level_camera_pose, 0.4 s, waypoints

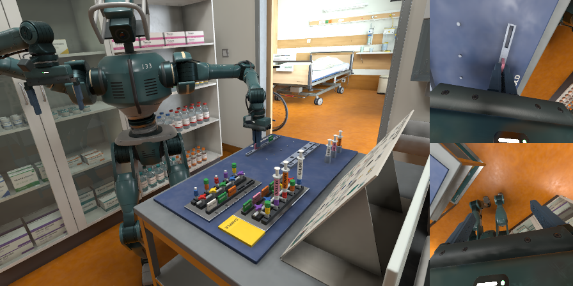R -483 153 754, 0 100 0, -97 0 -23, 110. L 153 422 1015, 0 100 0, -73 0 68, 4. Base. Camera 465, -3 37 93, 100 7 0
R379538438500600500403500477110 L538606504500600500427500568004 B500500500

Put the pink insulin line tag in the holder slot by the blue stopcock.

L537595499500600500442500581000
